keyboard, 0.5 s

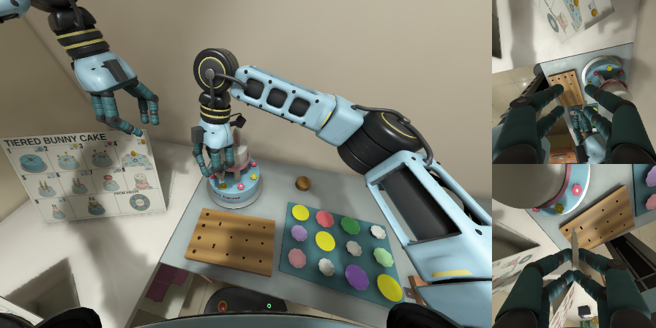R -85 321 265, -16 96 -21, 73 -2 -68, 2, tips 19 -8 130, 19 11 131, -19 4 130, -19 -6 130. L -236 217 308, 16 98 -8, 45 0 90, 29, tips 19 23 131, 19 -22 131, -19 -22 131, -19 23 131. Base. Camera 579, 0 75 66, 100 0 0

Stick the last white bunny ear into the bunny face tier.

R> d2 r35 w41 i2 e20 x2
